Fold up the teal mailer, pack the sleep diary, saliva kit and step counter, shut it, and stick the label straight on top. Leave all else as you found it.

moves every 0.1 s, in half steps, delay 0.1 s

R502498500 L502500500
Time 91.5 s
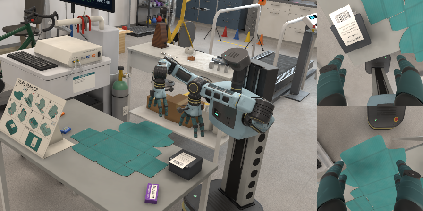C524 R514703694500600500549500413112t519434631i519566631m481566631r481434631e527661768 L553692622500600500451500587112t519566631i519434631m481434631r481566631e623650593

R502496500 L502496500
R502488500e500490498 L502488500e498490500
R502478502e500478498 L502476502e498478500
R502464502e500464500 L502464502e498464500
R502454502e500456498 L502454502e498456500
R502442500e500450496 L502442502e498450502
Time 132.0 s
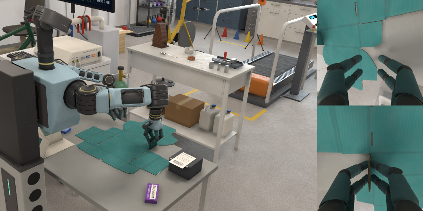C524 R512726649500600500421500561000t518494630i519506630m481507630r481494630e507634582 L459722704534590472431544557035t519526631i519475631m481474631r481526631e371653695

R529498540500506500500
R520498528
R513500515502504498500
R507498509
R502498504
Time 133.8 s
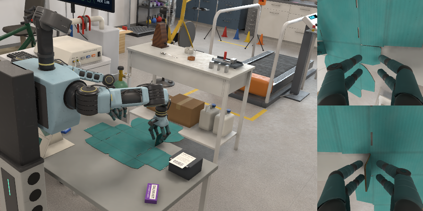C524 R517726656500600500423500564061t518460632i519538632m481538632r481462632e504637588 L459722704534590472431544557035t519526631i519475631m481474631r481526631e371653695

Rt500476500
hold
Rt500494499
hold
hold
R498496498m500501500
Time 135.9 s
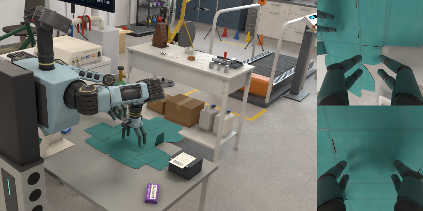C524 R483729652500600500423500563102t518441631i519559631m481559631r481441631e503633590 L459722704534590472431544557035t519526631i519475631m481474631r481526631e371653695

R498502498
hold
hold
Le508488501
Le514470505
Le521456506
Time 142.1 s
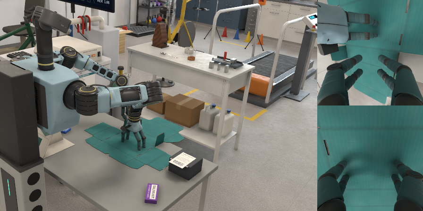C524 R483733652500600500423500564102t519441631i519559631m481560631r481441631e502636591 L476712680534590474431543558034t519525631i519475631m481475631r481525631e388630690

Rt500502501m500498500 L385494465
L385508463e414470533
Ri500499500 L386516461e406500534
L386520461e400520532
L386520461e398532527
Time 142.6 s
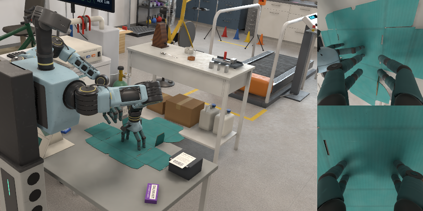C524 R483733652500600500423500564102t519441631i519559631m481559631r481440631e502636591 L451713672535590473431544557034t519525631i519475631m481475631r481525631e368624698

Rr500505501 L388522461e393536521
Rm500498501 L392530459e401548512
L400538458e412550505
L419538465e430544502
L442530475e446536496
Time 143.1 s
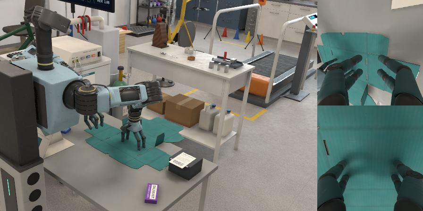C524 R483733652500600500423500564102t519441631i519559631m481559631r481441631e502636591 L429719663534590473431544557034t519525631i519475631m481475631r481525631e348633700

L465520485e466526497
L481512492
Ri500500501
L498502496
hold
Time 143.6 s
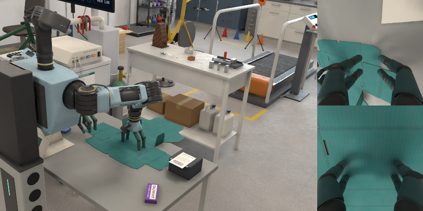C524 R483733652500600500423500564102t519441631i519559631m481559631r481441631e502636591 L424722661534590473431544557034t519525631i519475631m481475631r481525631e343636700

hold
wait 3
L502502502
Rm500499501
Rt500503500
Ri500501500 L502500500
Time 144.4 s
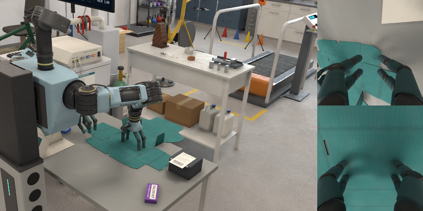C524 R483733652500600500423500564102t519441631i519559632m481559631r481441631e502636591 L424722661534590473431544557034t519525631i519475631m481475631r481525631e343636700

Rr500504501
Rm500498500
hold
R500500500500500500500i500500499
hold
Rr500503501
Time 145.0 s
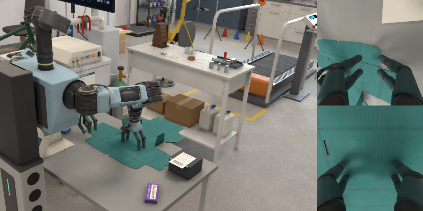C524 R484733652500600500423500564101t519442631i519559631m481559631r481442631e502636591 L424723661534590472431544557034t519525631i519475631m481475631r481525631e343636700

Rt500501501
hold
R500498498t500500501m500499500
Ri500500501
Rt500499500r500501500
R498500498m500501500
Rt500497499i500501500m500503500r500498500 L500502498
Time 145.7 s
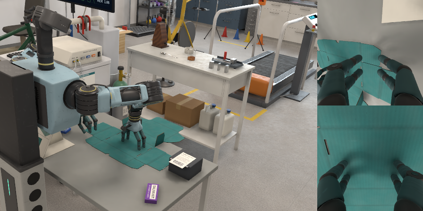C524 R484733652500600500423500564101t519442632i519559631m481558631r481443631e503636591 L424722661534590473431544557034t519525631i519475631m481475631r481525631e343636700

Rr500497500 L504520496
Rt500496500r500496500 L507540493
Rt500498500i500501500 L507550491500502500500
L505546494
Rt500501500 L507528491
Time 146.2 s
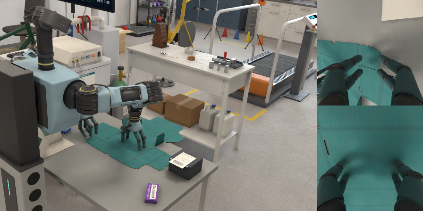C524 R483733652500600500423500564106t519439631i519561631m481561631r481439631e502636591 L426730660533590472431544558034t519525631i519475631m481475631r481525631e347640700

L513514487
L515504485t500501500
L515504487r500501500
L509500491t500502500r500501501
L505498494
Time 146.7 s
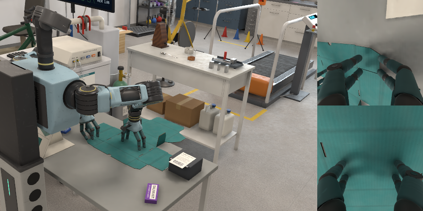C524 R483733652500600500423500564105t519439631i519561631m481561631r481439631e502636591 L428731658533590472431543558034t519525631i519475631m481475631r481525631e351641700

L502494496t500502500r500501501
R500500498 L502490496t500502500
L500484498t500501500
L500476498t500499500
Rr500501499 L505460494t500499500
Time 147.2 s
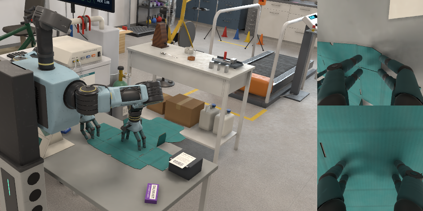C524 R484733652500600500423500564105t519439631i519561631m481561631r481439631e503636591 L428729658533590472431543558035t519526631i519475631m481475631r481526631e350640700

Rt500500499 L515446487e510474501
L524440476e522468502
L528444472e524474502
Rr500499500 L505464492e502484500
Rt500500501 L475492518
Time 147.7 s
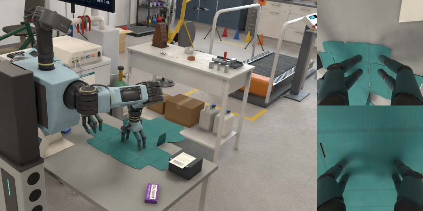C524 R484733652500600500423500564105t519439630i519561631m481561631r481439630e503636591 L432717655533590472431543558035t519526631i519475631m481475631r481526631e352635700

L455532536
L453566536
L472574522
L490562505
L513536487
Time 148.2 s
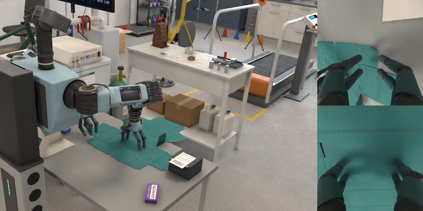C524 R483733652500600500423500564106t519439631i519561631m481561631r481439631e503636591 L425728661534590472431544558035t519526631i519475631m481475631r481526631e346639700

L524510476
Rt500501500 L528482474
L524460476e526482502
L528446476
L534442469
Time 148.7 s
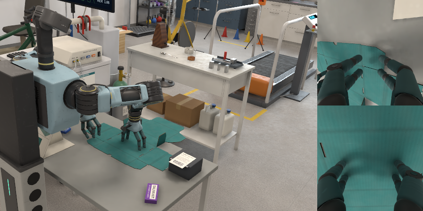C524 R484733652500600500423500564105t519439631i519561631m481561631r481439631e503636591 L431725656533590472431543558035t519526631i519475631m481475631r481526631e352639700

L545448460
L554458451
L560478447
L562496445
L560516447e579518481
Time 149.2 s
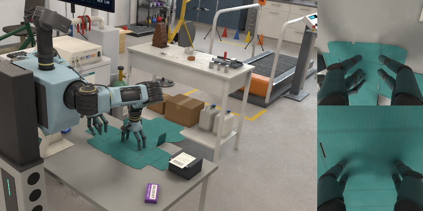C524 R484733652500600500423500564105t519439631i519561631m481561631r481439631e503636591 L442718647533590472431543558035t519526631i519475631m481475631r481526631e365637699

L554532451e578524475
L545550458
L535556465
R500498496 L520524480
R500494494 L505478494
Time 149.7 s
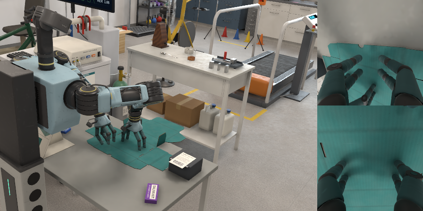C524 R484733652500600500423500564105t519440631i519561631m481561631r481439631e503636591 L453726638533590472431543558035t519526631i519475631m481475631r481526631e379643694

R500486494 L494444502
R498476496 L487434507
R498476498 L489450507
R498482498 L492468505
L496486502
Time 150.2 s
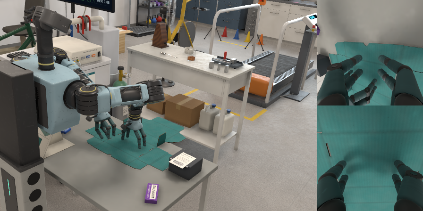C524 R484729651500600500423500564105t519440631i519561631m481561631r481439631e503634589 L451715640534590472431544558035t519526631i519475631m481475631r481526631e375638696

hold
R500498498500502500500
hold
hold
hold
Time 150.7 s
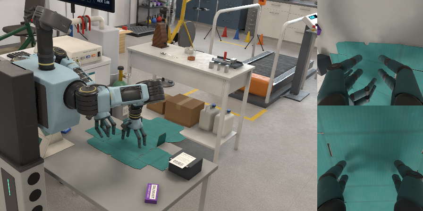C524 R484729651500600500423500564105t519440631i519561631m481561631r481439631e504634589 L451715640533590472431544558035t519526631i519475631m481475631r481526631e375637696

hold
hold
L496498498
hold
hold
L498500498
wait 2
R506500498500498500500 L466504527500498500500
R512502497500496500500 L434508554e422490523
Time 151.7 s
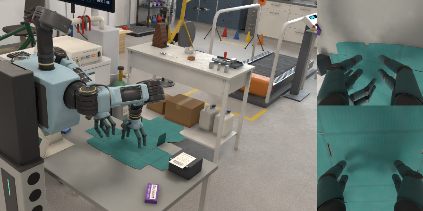C524 R484729651500600500423500564105t519440631i519561631m481561631r481439631e504634589 L450715640533590472431543558035t519526631i519475631m481475631r481526631e373637697

R512512497 L410512576500496500500e392488525
R504522500 L404516578e387490517
R500528498 L406530574
R500528498 L415544567
R500522498 L443558543
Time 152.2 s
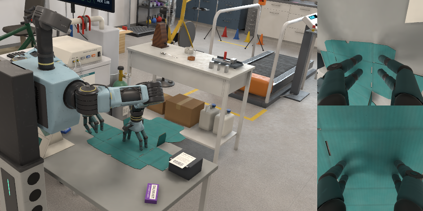C524 R486733651500600500422500563105t519439631i519561631m481561631r481438630e503636589 L429721658535590473430544556035t519526631i519475631m481475631r481526631e349636700

R500516498r500501501 L473562518
R500518498500498500500 L496554502
L504542498
L504526500
Rr500502501 L502514500
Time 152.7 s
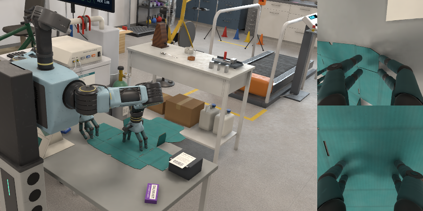C524 R486734651500600500422500563106t519439631i519561631m481561631r481438631e503637590 L427731659534590473430544557035t519526631i519475631m481475631r481525631e349642700

hold
Lr500501500
Rr500503501 Lr500502500
hold
Rt499501501 Lt500502501r500503500
hold
Rr500504501 L504504498r500504501
Lt500503501
L511506491
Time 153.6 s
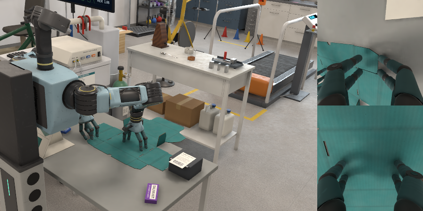C524 R485733651500600500422500563106t519439631i519561631m481561631r481438631e503637590 L427731659534590473430543557033t519524631i519475631m481475631r481525631e349642700

Rr500504501 L517506487
Rt499502500 L519506484t500503501
L517506487
Ri500501500 L513504489t500502501r500502501
L511502491r500500501e510502499
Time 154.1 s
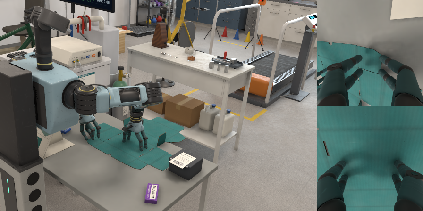C524 R485734651500600500422500563106t518439631i519561631m481561631r481438631e503637589 L429731657533591474429542557037t519528631i519475631m481475631r481529631e352642700

Rr500505501 L509500493t500499501e506500500
L509496493t500497501r500497501e504498500
L508490495t500496500r500495500e500496500
L508480495t500495500r500494500e498492500
Rt500502501 L511460491t500493499r500493499e496480502
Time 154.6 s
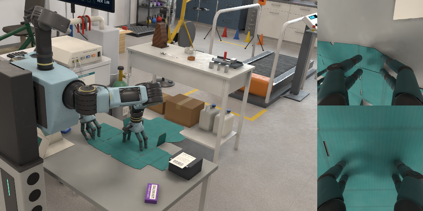C524 R486734651500600500422500563106t518439631i519561631m481561631r481439631e503637589 L430728657533591473430542557040t519531633i519475631m481475631r481531632e352641700

Rr500505502 L521442482t500492499r500491499
L532436473t500491498
Rt500503501 L536442471t500490498r500489498
L513466491t500489498r500489498
Rr500506502 L483498515t500490498r500489498
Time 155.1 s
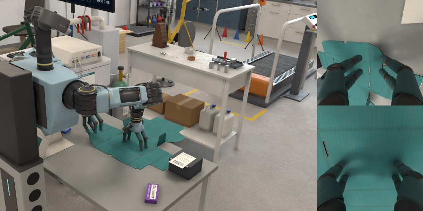C524 R486734651500600500422500562106t518438631i519561631m481561631r481438631e503637589 L433717654533591474429542557034t519525631i519475631m481475631r481525631e354635700

Rt500504501 L461540533
Rt500503502 L457566534t500502500r500501500
Rt500503502 L474574520t500505501r500505501
L494562504t500506501
Ri500500501m500500501 L515536489e530516500
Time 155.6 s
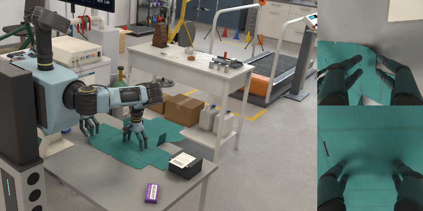C524 R486733651500600500422500562106t518439632i519561631m481561631r481439631e503637590 L427729659534590472430544557032t519524631i519475631m481475631r481523631e348641700

Rt500504501 L526510478r500502500e538508499
L528480478e530490502
Rt500503500i500495501m500495501r500506501 L526458478r500501500
Rt500505501i500489502m500489502r500510502 L530444475
Rt500507502i500487503m500486503r500513503 L538440469
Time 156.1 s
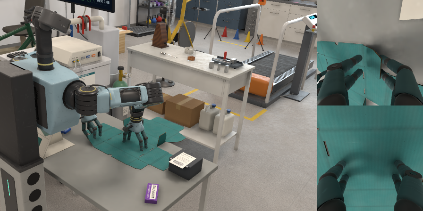C524 R486733651500600500422500562106t518439631i519561631m481561631r481439631e503637589 L433725654534590473430543557034t519525631i519475631m481475631r481526631e354640700

Rt500507502i500489502m500489502r500511503 L549448462
R500518496t500505502i500492502m500493502r500508502 L556460455
Rt500504501i500495501m500495501r500506501 L562480451
Rt500503501i500497501m500497501r500504501 L564498447
Rt500502501m500498501 L562518449e580516477
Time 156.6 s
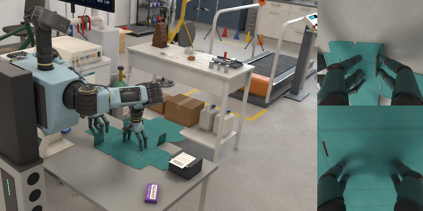C524 R485733651500600500422500562104t518439631i519559631m481559631r481440631e503637589 L444718645534590473430543557035t519526631i519475631m481475631r481526631e367638698

Ri500498501r500502501 L558536453
Rt500501500i500499500m500499500 L549552460r500498500
R500516496 L538556469
R502506496t500502501i500497501m500497501r500503501 L523520482
R502494496t500502501i500498501m500498501 L508474495
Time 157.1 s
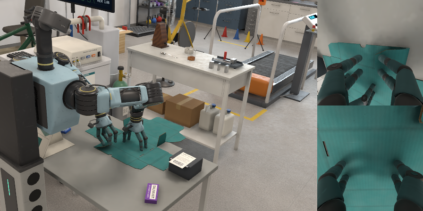C524 R486733651500600500422500562105t518439631i519560631m481560631r481440631e503637590 L454726637533590473430543557035t519526631i519475631m481475631r481525631e380645693

R502484496r500502501 L494442504r500499499
R500474496i500499500m500499500 L487436507
R498474498i500499500m500499500r500501500 L486452505
R498482498t500499499i500502499m500503499r500497499 L490470503r500501500
L496488500
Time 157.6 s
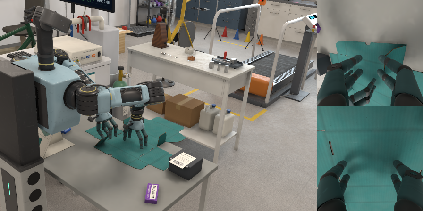C524 R486730651500600500422500562102t518440632i519558632m481558632r481442632e504634588 L453716638534590473430543557035t519526631i519475631m481475631r481524630e377639696

hold
Rm500501500
Ri500501500
R498498498
hold
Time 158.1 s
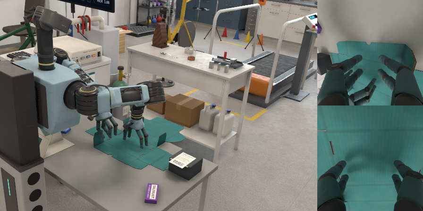C524 R486729651500600500422500562105t518439631i519561631m481561631r481439631e504634588 L453715638534590473430543557035t519526631i519475631m481475631r481525631e377639696

hold
R509482483504500506500t500510500i500490500m500491500r500509500e510486477 L513504511504498506500t500510500i500490500m500490500r500510500e500502502
R519466468509500511500t500512500i500488500m500488500r500512500 L528508524511498511500t500521500i500478500m500478500r500522500e537488485
R530456453513500515500t500512500i500488500r500512500 L541512531515500517500t500532500i500467500m500467500r500533500
R538460445516500519500t500512500i500489500m500490500r500511500 L545512532516500519500r500527500
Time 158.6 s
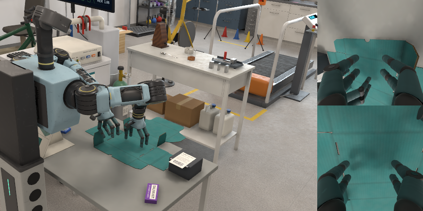C524 R489725647495600504422493562084t518450631i519551631m481551631r481449631e508631580 L457716642529593477427537558070t519544632i519458632m481458632r481542631e381638694

R541466438516500521500t500512500i500488500m500489500r500511500 L543512533516500519500
R543474436518500523500t500512500i500488500m500489500r500512500 L541512535516498519500
R543478432518498523500t500512500i500488500m500489500r500511500e511510387 L541514535515498517500
R542480430518498525500t500512500i500488500m500489500r500511500e501510394 L541516535515498517500
R538484429516498523500t500510500i500488500m500489500r500512500 L541520531513500517500
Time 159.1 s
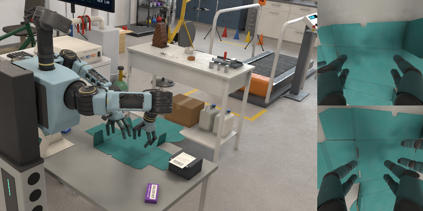C524 R499718632476595519425470559048t518470631i519534631m481536632r481465631e512632555 L467720651514598489423518561101t519559631i519441631m481441631r481559631e393638687

R530490425516500521500t500505500i500494500m500488500r500511500 L537526531513500515500
R520496424513500517500t500503500i500495500m500495500r500505500 L537528531513500515500
R511502421511500513500i500496500m500495500r500504500 L533528529513498513500
R498508422507500509500t500505499i500493499m500495499r500505499 L528526524513498511500
R486516423t500501500i500499500m500498500r500501500 L519524516509500507500
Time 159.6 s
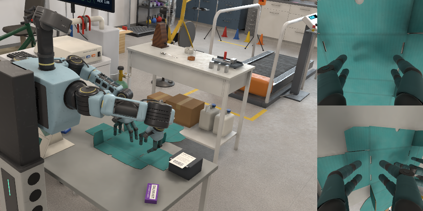C524 R503718617467590527429457556035t518475631i519526631m481527632r481474631e508635534 L474726656503600496421505561101t519559631i519441631m481441631r481559631e403643677

R478518432i500499500m500499500r500501500 L513520513506500505500
R477518438 L509516509504500504500
R480516451 L505512508504500502500
R483512461 L502508504504500502500
R488508475 L500504504
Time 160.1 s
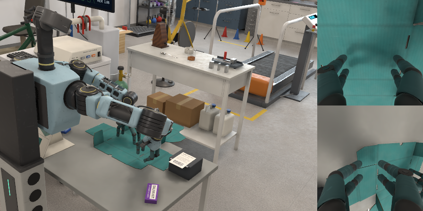C524 R499722604466590527429456556034t518475631i519525631m481526631r481475631e503637523 L477729659500600500421500562101t519559631i519441631m481441631r481559631e406646672

R493504485
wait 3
L498498498
hold
R496498500
R496498502
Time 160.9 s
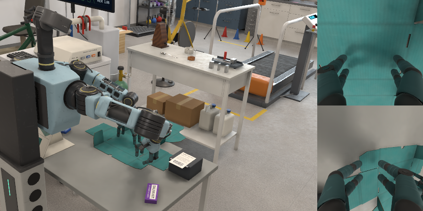C524 R498722602466590527429456556034t518475631i519525631m481526631r481475631e502637521 L477729659500600501421499562101t519559631i519441631m481441631r481559631e407646671

hold
L496498500
hold
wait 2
R494522502 L496510500
R490542505 L496522500
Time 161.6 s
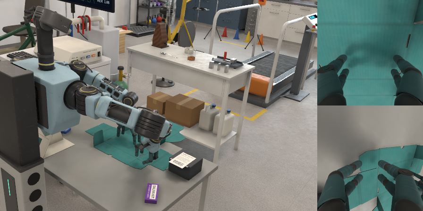C524 R498723603466590527429456556034t518475631i519525631m481526631r481475631e502637522 L477729659500600501421499562101t519559631i519441631m481441631r481559631e407646671

R490552505 L496530500
R492544505 L496528502
R489526507 L496522500
R483512511 L496518500
R481504512 L496518500
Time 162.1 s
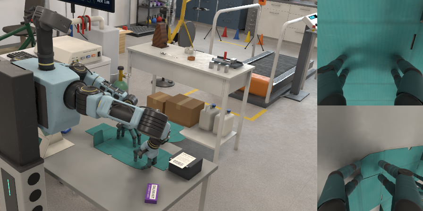C524 R496731604466590527429457556035t518474631i519525631m481526631r481474631e505638527 L477733659500600500421500562102t519559631i519441631m481441631r481559631e407649670

R483504513
R485502511
R487500509t500502500i500499500m500498500
R489498507t500505499i500493498m500492498r500508498
R491494507t500508499i500491498m500490498r500511498
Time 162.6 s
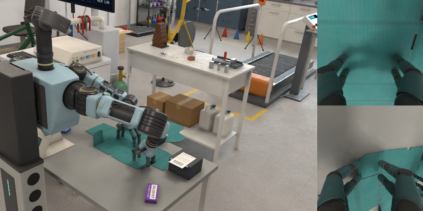C524 R495730605467591526429458556038t518471631i519525631m481525631r481471631e505638528 L477733659500600500421500562102t519560631i519441631m481441631r481560631e407649670

R493486507 Li500499501r500499501
R493476507 L496518500t500498501m500500501
R487458511t500507498m500498499
R478444520 Lr500498501
R466436529i500501500m500501500r500509498 Lt500497501
